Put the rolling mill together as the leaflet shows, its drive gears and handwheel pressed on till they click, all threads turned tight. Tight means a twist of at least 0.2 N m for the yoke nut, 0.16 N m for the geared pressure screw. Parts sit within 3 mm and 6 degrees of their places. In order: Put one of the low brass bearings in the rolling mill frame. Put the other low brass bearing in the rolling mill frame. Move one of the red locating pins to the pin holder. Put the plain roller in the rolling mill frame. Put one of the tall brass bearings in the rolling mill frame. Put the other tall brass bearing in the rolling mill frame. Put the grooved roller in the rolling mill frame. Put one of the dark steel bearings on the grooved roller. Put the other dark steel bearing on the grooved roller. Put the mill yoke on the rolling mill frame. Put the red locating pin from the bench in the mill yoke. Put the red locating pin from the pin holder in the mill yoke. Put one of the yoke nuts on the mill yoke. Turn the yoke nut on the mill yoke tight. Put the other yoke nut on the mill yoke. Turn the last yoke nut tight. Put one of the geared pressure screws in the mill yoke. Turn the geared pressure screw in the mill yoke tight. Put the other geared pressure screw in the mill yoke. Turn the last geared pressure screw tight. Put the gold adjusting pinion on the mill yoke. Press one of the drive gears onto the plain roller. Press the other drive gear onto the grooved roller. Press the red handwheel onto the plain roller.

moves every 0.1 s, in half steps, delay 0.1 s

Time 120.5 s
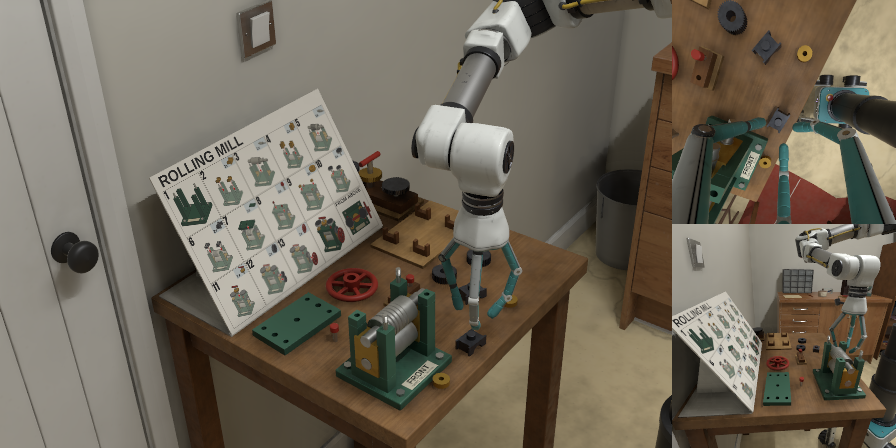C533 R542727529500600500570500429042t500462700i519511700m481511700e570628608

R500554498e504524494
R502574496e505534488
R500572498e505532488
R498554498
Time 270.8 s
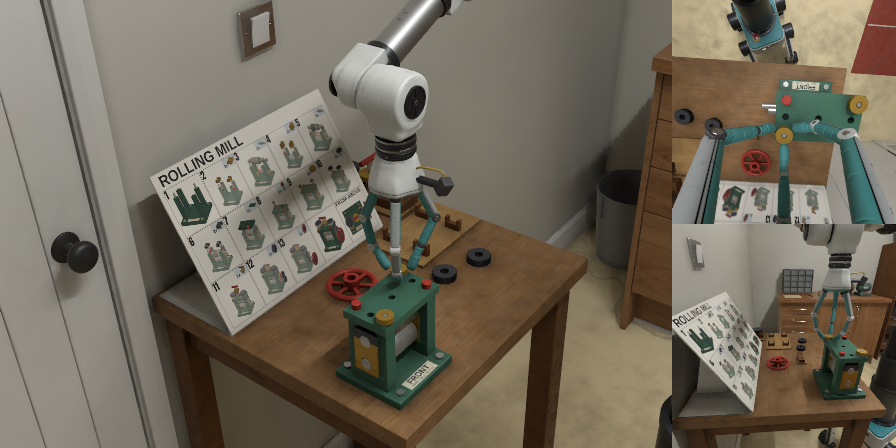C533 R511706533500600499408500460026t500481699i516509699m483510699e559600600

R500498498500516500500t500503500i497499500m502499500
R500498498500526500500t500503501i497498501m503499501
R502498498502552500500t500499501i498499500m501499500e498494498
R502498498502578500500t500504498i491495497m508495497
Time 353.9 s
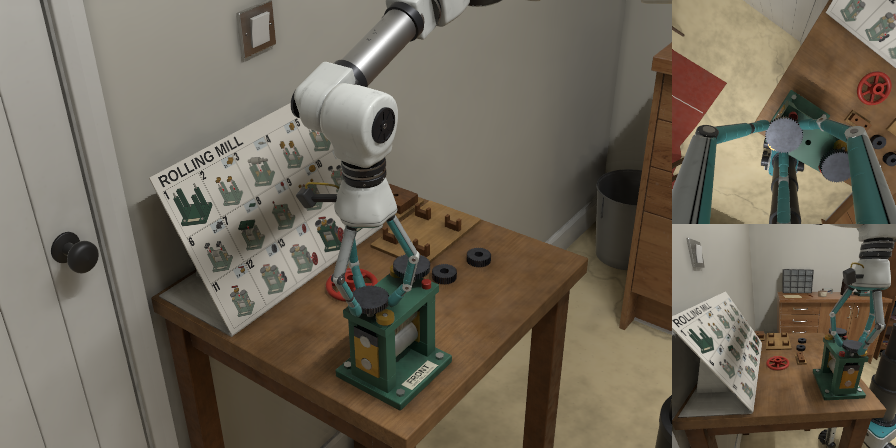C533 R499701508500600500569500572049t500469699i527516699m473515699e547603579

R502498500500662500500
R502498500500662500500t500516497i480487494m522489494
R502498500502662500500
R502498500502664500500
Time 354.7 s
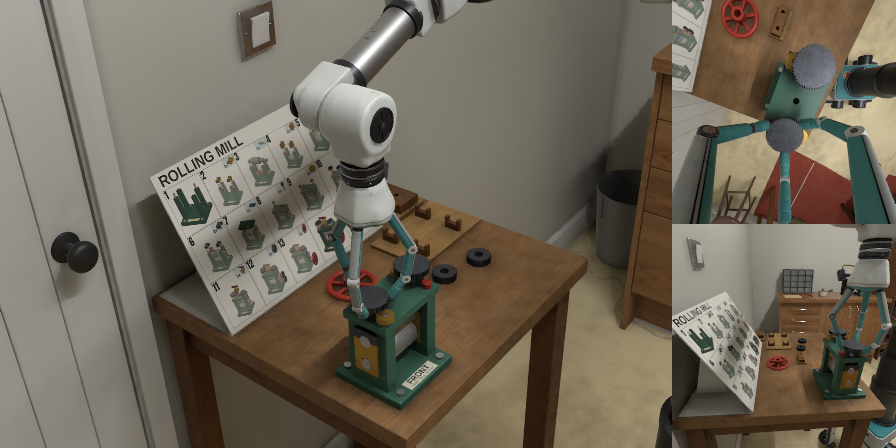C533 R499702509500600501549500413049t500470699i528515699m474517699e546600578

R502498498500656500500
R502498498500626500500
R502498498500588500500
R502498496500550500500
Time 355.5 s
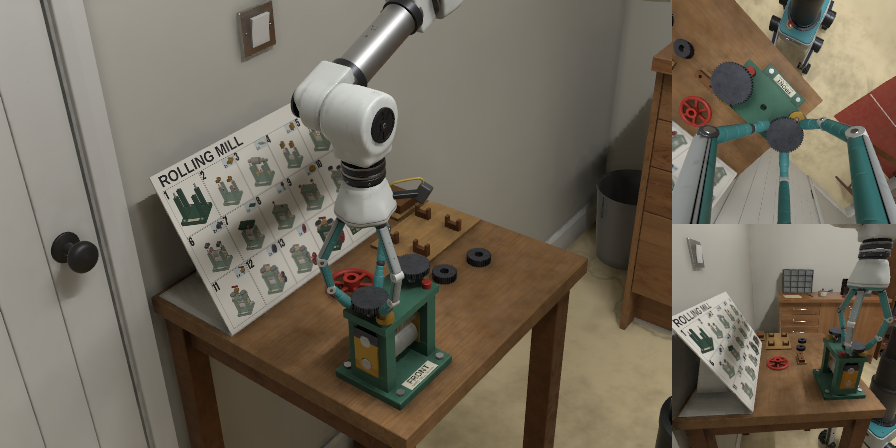C533 R499702509500600500460500409049t500470699i528516699m474516699e546599578

hold
R502498496500498500500t500512498i484491496m516491496
R502498496500496500500t500504499i494497499m506497499
R502498496500490500500t500499500i501500500m499500500
R502498496500478500500t500499500i501501500m499501500
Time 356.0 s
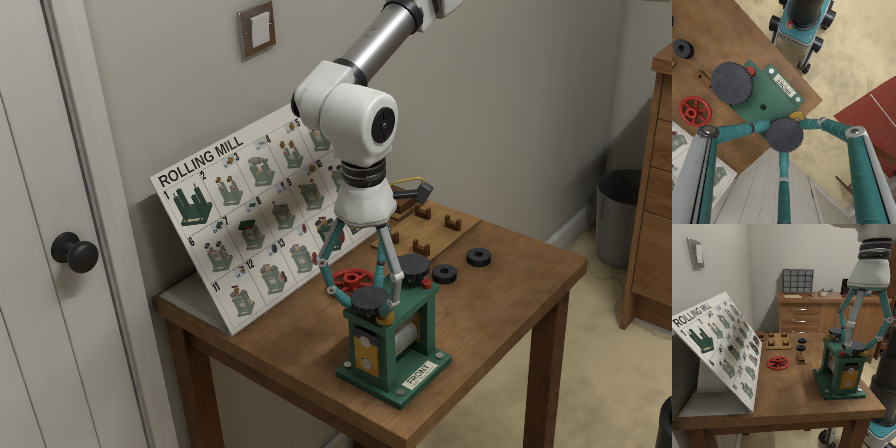C533 R499702509500600500461500408052t500468699i528517699m472516699e546599578

R502498498502454500500t500499500i502501500m499501500
R500498498502426500500t500498500i502501500m499501500
R500498498500396500500t500495500i504502500m496503500
R500498496500374498500t500495500m496503500
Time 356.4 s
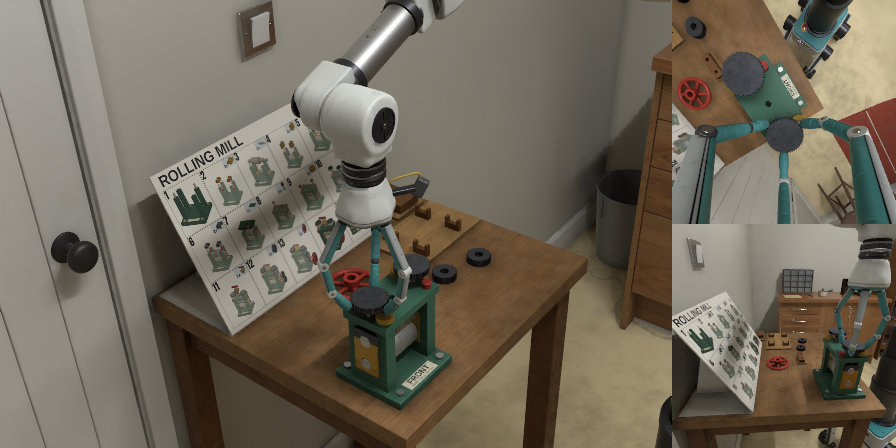C533 R499702509500600501493501400058t500465699i531518699m470517700e546599578

R502498498500360498500m497502500
R502498496500354500500
R502498496500352500500t500499500e500502500
R502498496500350500500
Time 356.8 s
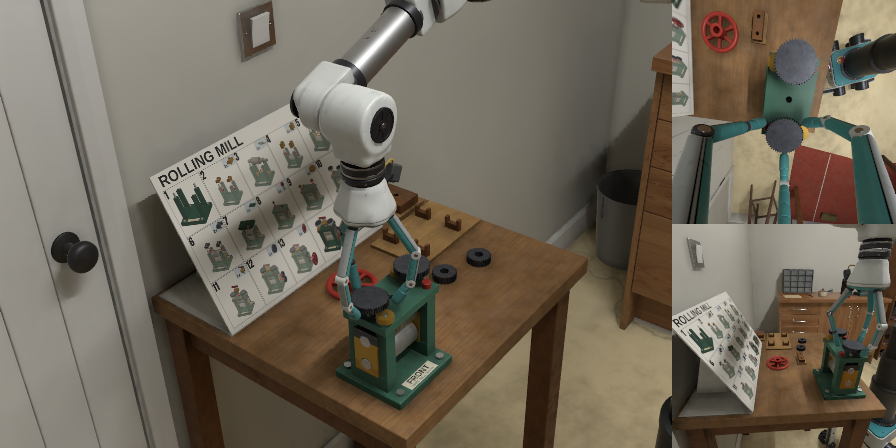C533 R499702509500600500564500423063t500462699i533519699m467519699e546601578

R502498498500350500500
R502500498500350500500
R502498498500350500500
R502498498500350500500
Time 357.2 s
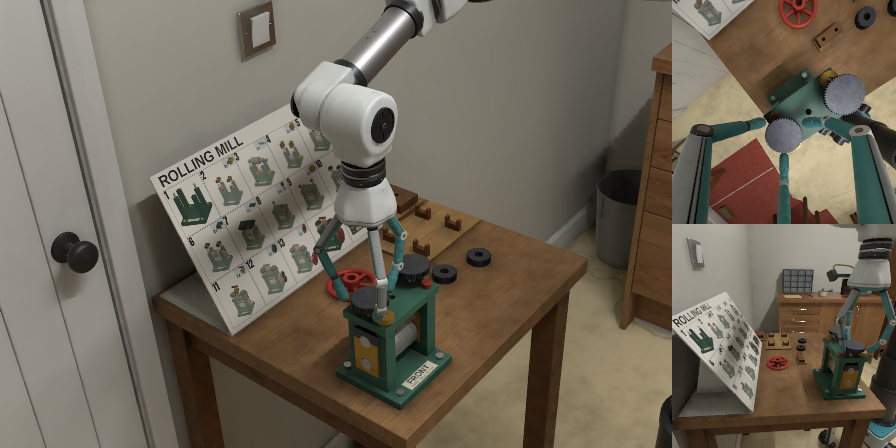C533 R499702509500600500600500493064t500462699i533519699m467519699e547601579

R502498498500350500500
R502498498500350500500
R500498498500348500500
R500498496500348500500
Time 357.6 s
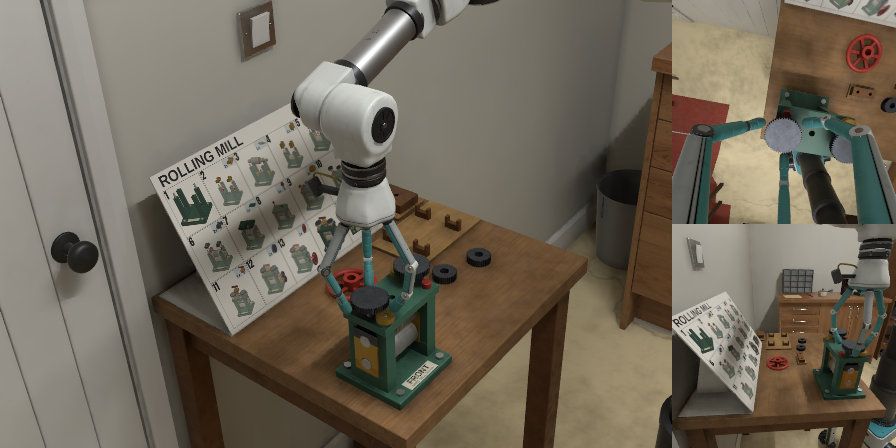C533 R499702509500600500580500560064t500462699i533519699m467519699e547602579

R500498496500350500500
R502498496502350500500
R502498498502350500500
R502498498500354500500
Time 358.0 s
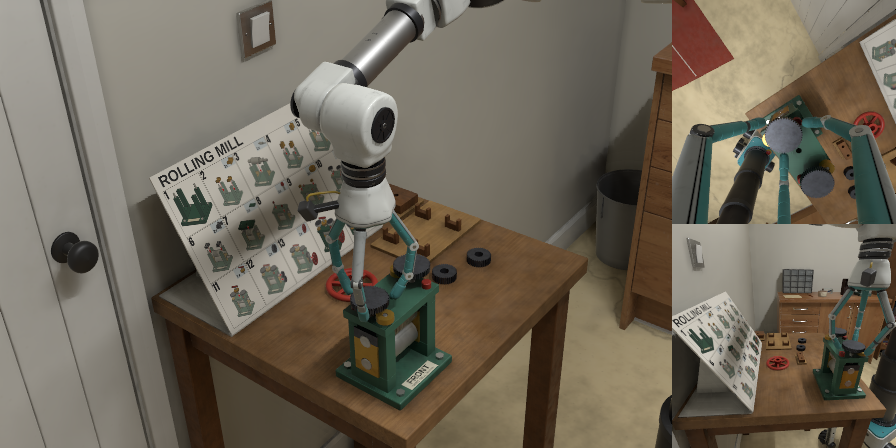C533 R499702509500600501502499600064t500462699i533519699m467519699e547603579

R502498498500382498500
R502498498500418498500
R502498498500454500500
R502498496500478500500
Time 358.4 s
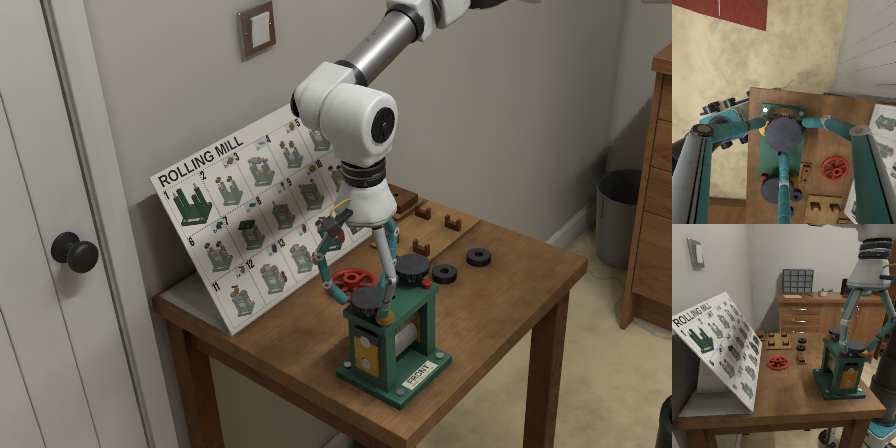C533 R499702509500600501453500588064t500462699i533519699m467519699e547604579

hold
hold
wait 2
Rt500505500i495497500m505497500
R502498498500502500500t500511500i491494500m510494500
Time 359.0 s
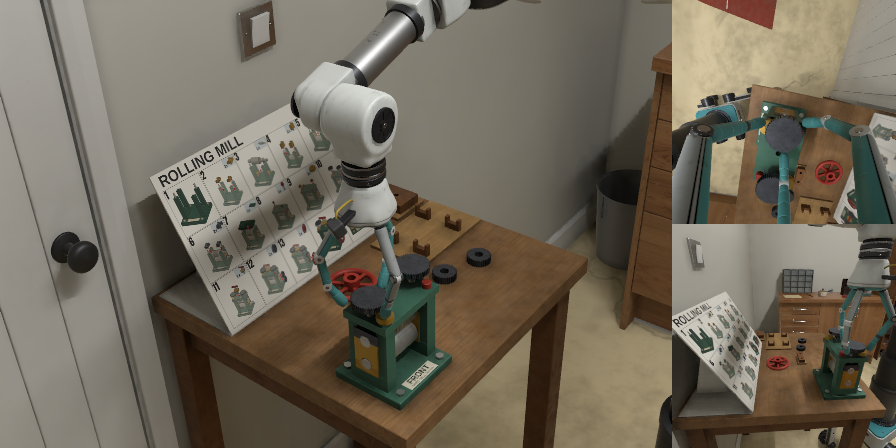C533 R499702509500600501448500585064t500462699i533519699m467519699e547604579

R502498498500504500500t500503500i496497499m504497499
R502498500500508500500t500507498i490494497m510494497
R502498500500516500500t500513497i482490495m516490495
R502496498500526500500t500517496i479489494m519489495e498494498
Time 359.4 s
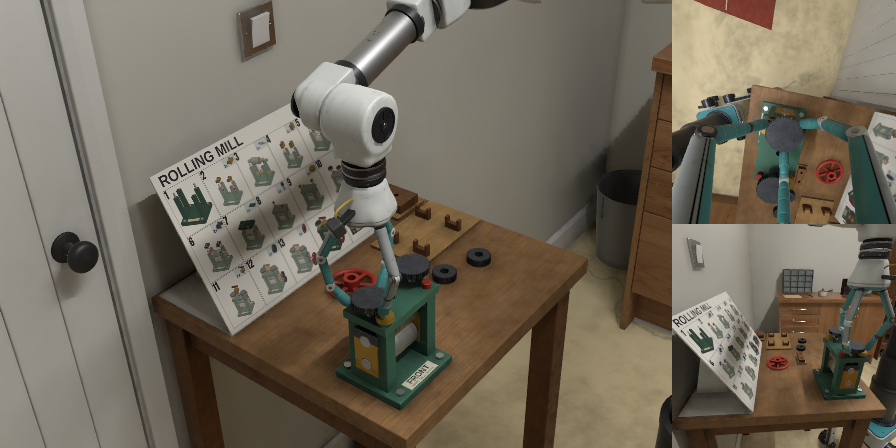C533 R499702509500600500450500586051t500467699i528516699m474515699e547604579

R502496498500552500500
R502496496502576502500m517490495
R502496496502596502500
R502496496502606502500
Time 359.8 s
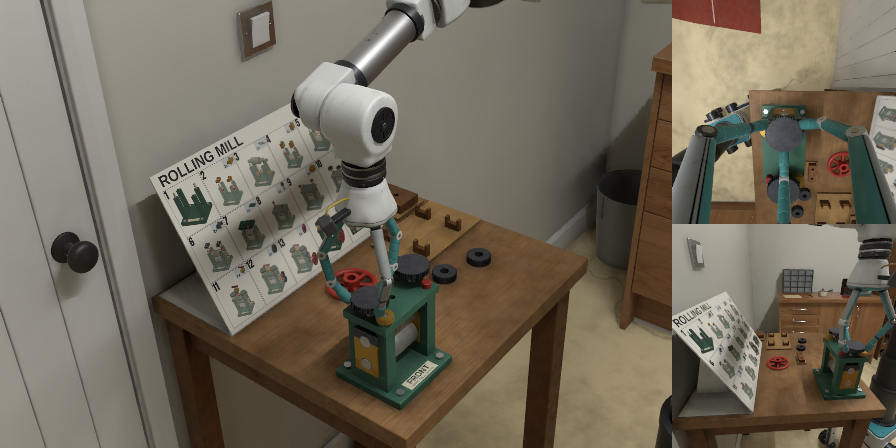C533 R500702509500600500476500597050t500468699i528516699m474515699e547603579

R502496496500610500500
R500496498500612500500
R500496496500612500500
R500496496500612502500
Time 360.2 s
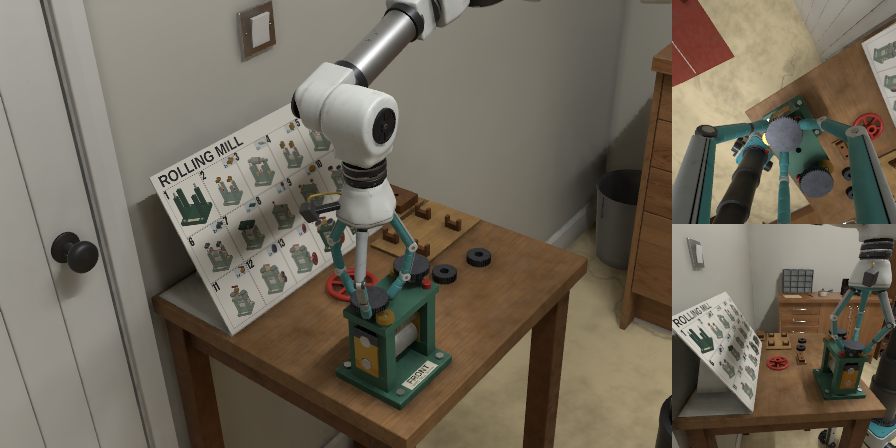C533 R500702508500600501534499594050t500468699i527516699m474515699e547603579

R500498496500610502500
R500498498500606502500e498494498
R500496498500598500500
R500496498502586500500
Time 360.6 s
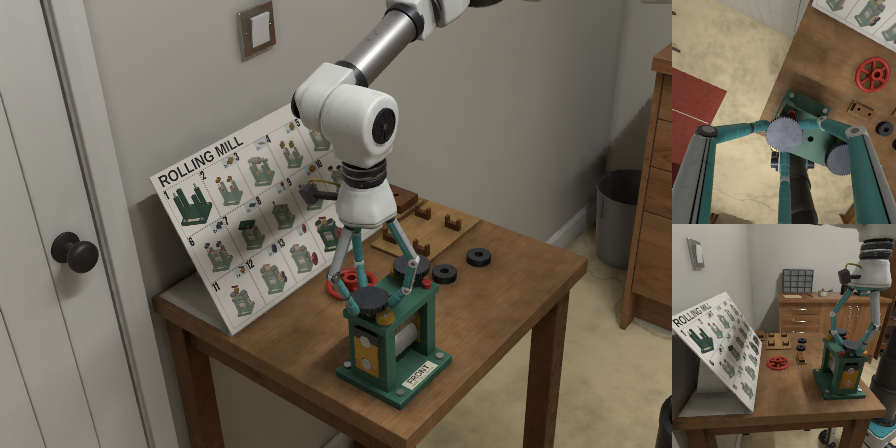C533 R499702508500600500580500560050t500469698i528513699m475518699e547602579

R500498496500566500500t500514497i477494495m515483495
R500498496500548500500i476496495m514480495
R502498496500534500500i475498495m513479495
R502498496500490500500i475498494m513478494
